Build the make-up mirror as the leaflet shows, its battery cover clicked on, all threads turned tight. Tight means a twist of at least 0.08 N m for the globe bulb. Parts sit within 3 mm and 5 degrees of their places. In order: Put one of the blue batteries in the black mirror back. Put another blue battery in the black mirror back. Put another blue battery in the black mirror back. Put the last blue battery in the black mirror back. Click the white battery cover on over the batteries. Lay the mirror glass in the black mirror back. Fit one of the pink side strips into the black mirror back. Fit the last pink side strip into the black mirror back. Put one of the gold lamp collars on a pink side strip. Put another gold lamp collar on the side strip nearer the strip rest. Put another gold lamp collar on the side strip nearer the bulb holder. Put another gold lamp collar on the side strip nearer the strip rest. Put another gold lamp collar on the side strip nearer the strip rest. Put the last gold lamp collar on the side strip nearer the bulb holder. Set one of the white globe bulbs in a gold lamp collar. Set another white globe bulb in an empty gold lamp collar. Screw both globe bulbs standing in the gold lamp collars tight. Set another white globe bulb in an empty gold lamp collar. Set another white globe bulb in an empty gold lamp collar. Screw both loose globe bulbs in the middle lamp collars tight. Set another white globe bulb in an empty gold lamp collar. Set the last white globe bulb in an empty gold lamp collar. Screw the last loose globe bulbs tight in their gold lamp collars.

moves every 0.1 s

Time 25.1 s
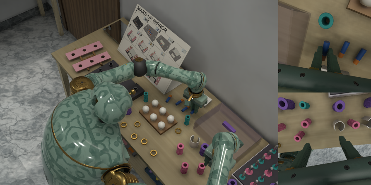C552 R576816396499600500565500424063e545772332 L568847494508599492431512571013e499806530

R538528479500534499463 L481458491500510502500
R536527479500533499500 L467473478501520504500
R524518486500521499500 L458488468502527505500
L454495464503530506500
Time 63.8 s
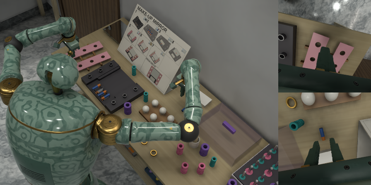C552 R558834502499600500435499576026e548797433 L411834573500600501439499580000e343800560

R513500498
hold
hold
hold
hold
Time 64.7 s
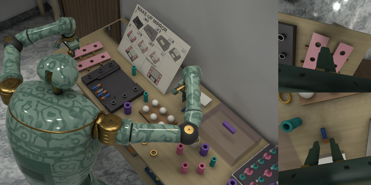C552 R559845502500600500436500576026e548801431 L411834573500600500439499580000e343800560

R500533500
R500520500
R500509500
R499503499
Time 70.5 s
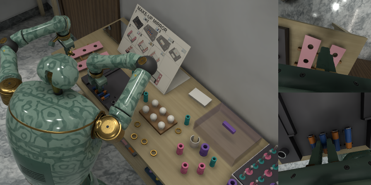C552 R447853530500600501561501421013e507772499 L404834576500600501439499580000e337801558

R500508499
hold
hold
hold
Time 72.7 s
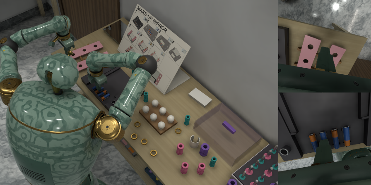C552 R447851530500600500561500421000e507770498 L404834576500600501439499580000e337801558

R500513500
R500514500
R500512500
R501501500
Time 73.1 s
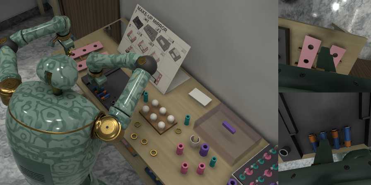C552 R447851530500600501561501421000e507771498 L404834576500600501439499580000e337801558

R501486499
R502467499
R507454497500499500500
R524463494500492500500
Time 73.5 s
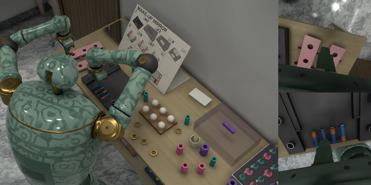C552 R448840529500600500562501421000e508764494 L404834576500600501439499580000e337801558

R542478490500484500500 L500500500
R554491487500479500500e547513467
R557496486499478500500
R557500486499478500500
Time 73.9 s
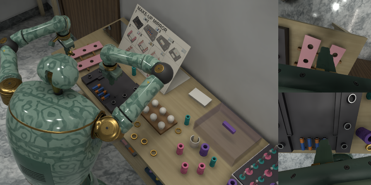C552 R468834525499600501580501440000e525767481 L404834576500600500439500580000e337801558

R557500486499478499500
R557500486500479499500
R558500487500479499510
R558501488499478499508
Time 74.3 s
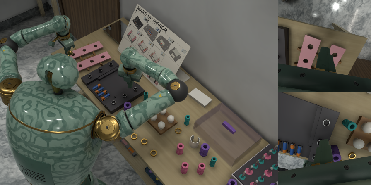C552 R492834519499600501594501467002e539775464 L404834576500600501439500580000e337801558

R558500491499478499527
R558500495500479499500
R559500498500479499529
R559501500500478499500
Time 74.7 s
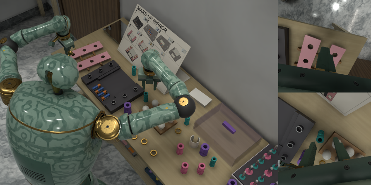C552 R515834517499600500600501496052e545782451 L404834576500600501439499580000e337801558

R560500501500478499520
R559500501500479499500
R559500501500479499500
R560501502500478499500
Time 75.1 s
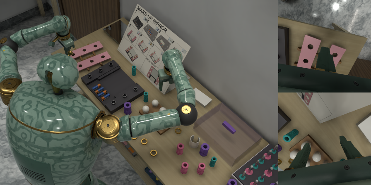C552 R540834517499600500596501527072e547787446 L404834576500600501439499580000e337801558

R559500502500479499500
R559500502500479499500
R559500502500479499500
R560500502500478498500
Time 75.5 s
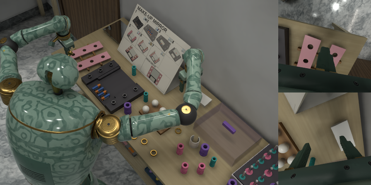C552 R564834518499600500584501554072e547790449 L404834576500600501439499580000e337801558

R555500502501480498500
R535500500500487499500
R514500500500495499500
hold
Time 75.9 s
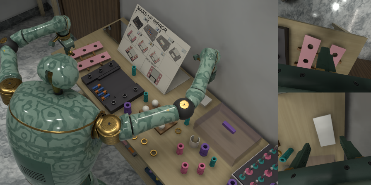C552 R579834519499600500572501569072e545791456 L404834576500600501439499580000e337801558

hold
R500520499
R501540500500501499500
R501549500
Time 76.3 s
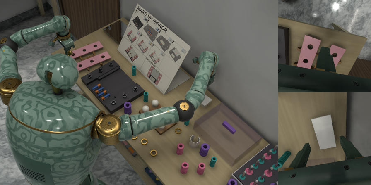C552 R579842519500600500573500569072e546795455 L404834576500600501439499580000e337801558

R500541500
R499531499
R500520499
R500509499
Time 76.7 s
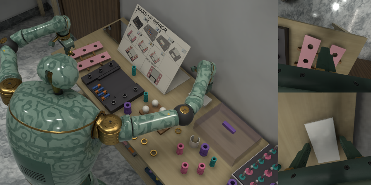C552 R579856519501600500573500569072e546801455 L404834576500600501439499580000e337801558

hold
R499499500
hold
R499499500500500500476
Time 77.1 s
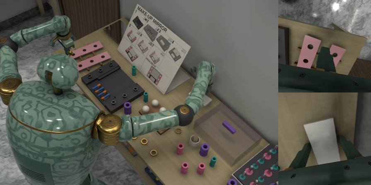C552 R579857519501600500573500569072e546801455 L404834576500600501439499580000e337801558

R500499499
hold
hold
hold
hold
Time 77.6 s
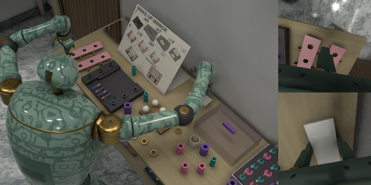C552 R579857519501600500573500569058e546801455 L404834576500600500439499580000e337801558

R499487500
R499472499e501485499
R498457498
R494450495
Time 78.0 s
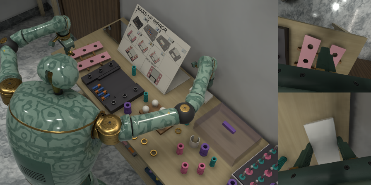C552 R579844518501600500573499569058e546796454 L404834576500600501439499580000e337801558

R481459485
R468472474500501500500
R459487466
R455495465
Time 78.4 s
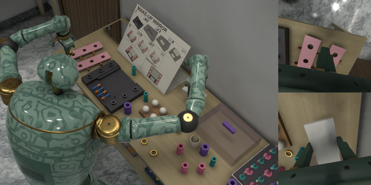C552 R566834508502600501573498568058e548792441 L404834576500600500439500580000e337801558

R452500468499501502500
R449501473499502502500
R446501485
R444500499499501501500
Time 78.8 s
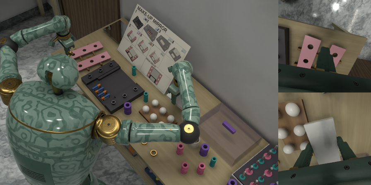C552 R545834500501600501575499567058e548792428 L404834576500600500439499580000e337801558

R445500512499501501500
R445501519500502501500
R446501522e498488534
R446500522500501501500e496489539
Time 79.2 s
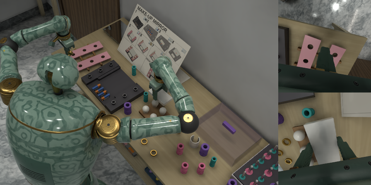C552 R523834508501600500576499565058e548790439 L404834576500600500439499580000e337801558

R446499523500501501500e494488541
R446500523500501501500e491490544
R447500523e487490546
R447500522501501500500
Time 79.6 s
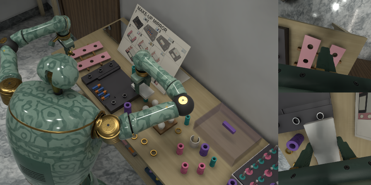C552 R501834517501600500577500564058e544785457 L404834576500600501439499580000e337801558

R446500523501502501500
R446500523
R447500522500501501500
R448500522
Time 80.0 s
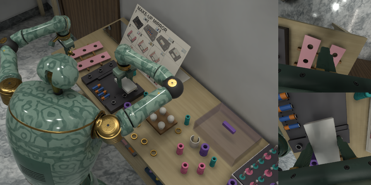C552 R482834525500600500578500562058e535781476 L404834576500600500439499580000e337801558

R447502523501501500500
R450507522501502500500
R462517516
R475525510
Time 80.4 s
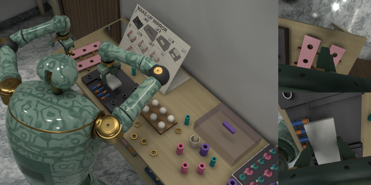C552 R462839534501600500579499561058e521780492 L404834576500600500439499580000e337801558

R488520505
hold
hold
hold
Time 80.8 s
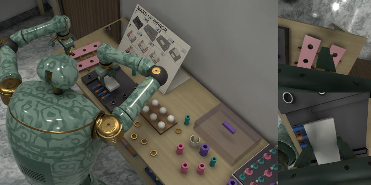C552 R460843535500600500579500561058e519783494 L404834576500600500439499580000e337801558

hold
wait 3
R490504490498500503500
R480508482495500506500
R477511480495500507500
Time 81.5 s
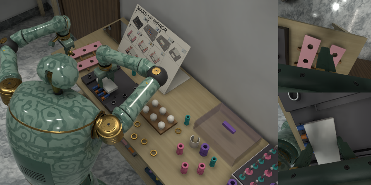C552 R456845532496600497579505561058e519785495 L404834576500600500439499580000e337801558

R480512483496500506500e498514504
R487512488e499514503
R493511494499500501500
R498506498
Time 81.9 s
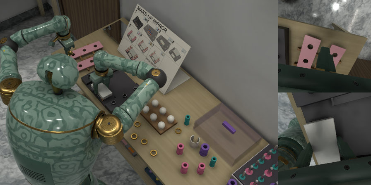C552 R451850527491599493579511560058e518790496 L404834576500600500439499580000e337801558

R499502499
R498499498
R496499497
R497499497
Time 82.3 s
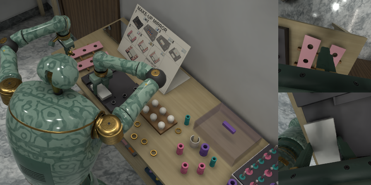C552 R450850526491599493579511560058e518790496 L404834576500600500439499580000e337801558

hold
R499501498502500499500
R499502498505500498500
R499502499507500497500
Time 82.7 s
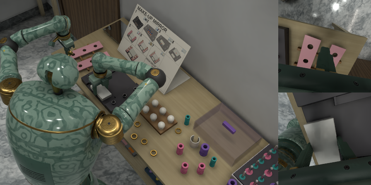C552 R450851526494600497579507561058e518789496 L404834576500600500439499580000e337801558

R499502499507500497500
R498502501
R497501503
R497500503500500500500
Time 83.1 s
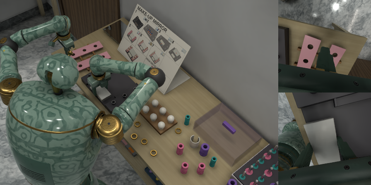C552 R449852527496600503579501561058e517789497 L404834576500600500439499580000e337801558

hold
R499500501499500499500
R500503500497500497500
R500506500
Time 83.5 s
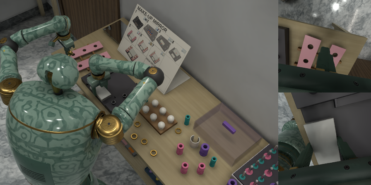C552 R449852527499600500579500561058e515788498 L404834576500600501439499580000e337801558

R500508500499500499500
R500510500
R500514500
hold
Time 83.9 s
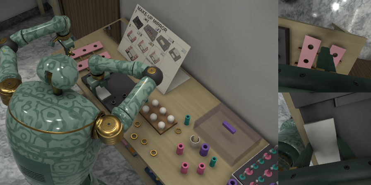C552 R449853527500600500579500561058e514788498 L404834576500600501439499580000e337801558

R500513500
R500509500
R500505500
R500504500
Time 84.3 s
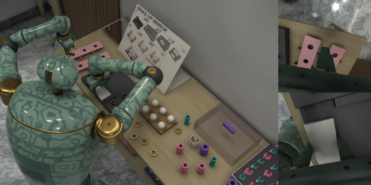C552 R449853527500600500579500561058e515788498 L404834576500600500439499580000e337801558

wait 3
R500503500
R500501500
R500499500
R500498500
hold
hold
R500499500 L521500502500478500532
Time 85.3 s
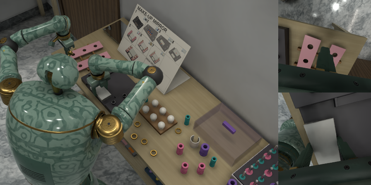C552 R449853527500600500579500561058e515788498 L404834576500600501439499580000e337801558

R500500500500500501512 L541500504500456500540
L553500505500445500540
L552500506501445500540
L552499505501444500500
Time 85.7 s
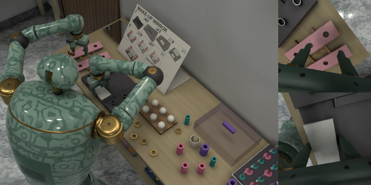C552 R449853527499600500579501561070e515788498 L420834578499600500406500533066e354794561

R500498499 L553499505501444500500
R500488499 L553499505501444499500
R500477499 L552499506501444499500
R501466499 L552499506501444499500
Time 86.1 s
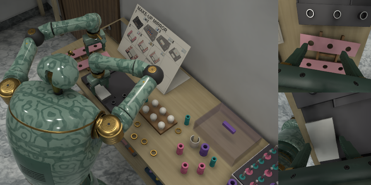C552 R449849527499600500579501561070e515785498 L444834580499600499415499447080e375787559

R504461498 L549499505501447500500
R517466492 L533499502501466500500
R531477485e526490475 L513499500501487499500
R540488481e534498468
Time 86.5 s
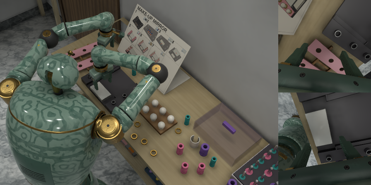C552 R456835524499600500579501561070e521776491 L458834581499600500451499413080e391784554

R544496481e533504466
R546500480e533506462
R543500481e529508463
R528500487499500499500
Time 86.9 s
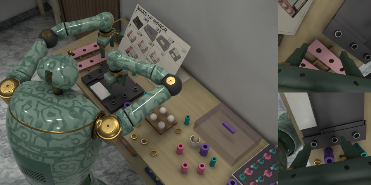C552 R474834516499600500579501561070e534779475 L458834582500600500451500413080e390784554

hold
hold
hold
hold
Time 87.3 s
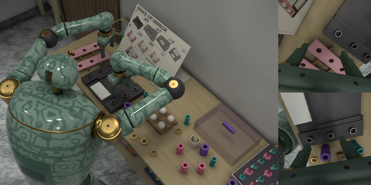C552 R477834515500600499579501561070e536779473 L457834582500600500451500413080e390784554

R500500499 B501501499
B502503498
B504506497
B505508495
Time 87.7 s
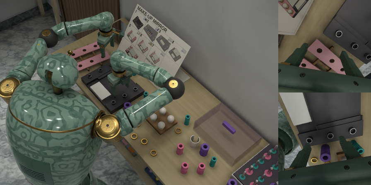C552 R477834516500600499580501560070e535779474 L458834582500600500450500413080e390784555

B507511493
B508513492
B510515491
B511517489
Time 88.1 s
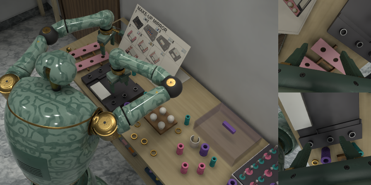C552 R475834519500600499581501559070e533779476 L458834586500600500448500414080e390784561

B512520488
B513522487
B515523486
B516524485
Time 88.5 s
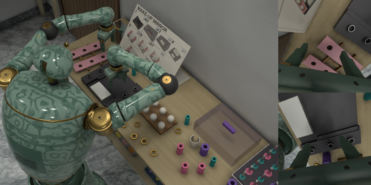C552 R472834525500600499583501556070e529779480 L458834593500600500445500416080e389784570

B517526484
B518527483
B519528482
B519530481
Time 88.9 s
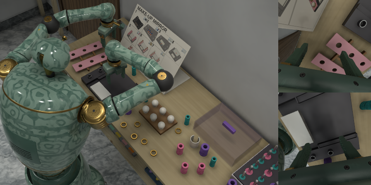C552 R470834532500600499586501551070e524779485 L459834601500600500441500419080e389784581

B520531481
B520531481
B521531481
B521532480
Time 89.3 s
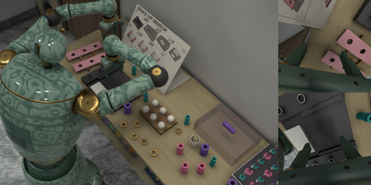C552 R468834541500600499588501547070e519779491 L460834611500600500437500422080e389784595

B521532480
B521532480
B521532480
B520532480
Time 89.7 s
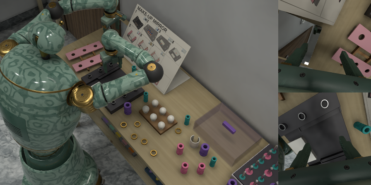C552 R466834551500600499591501541070e514779497 L462834620500600500433500426080e390784609

B519530481
B519529482
B519528482
R500500500 B518527483
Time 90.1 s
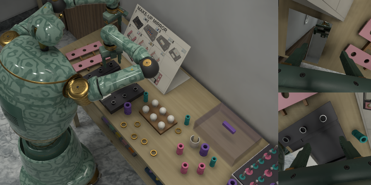C552 R464834559500600499593501536070e509779503 L464834629500600500429500430080e392784621

B517526484
B516525485
B515523486
B513521487
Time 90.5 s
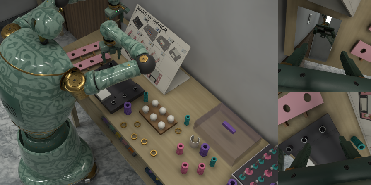C552 R463834567500600499595501532070e506779509 L466834637500600500426500433080e394784632

B512519488
B511517489
B510515491
B508513492
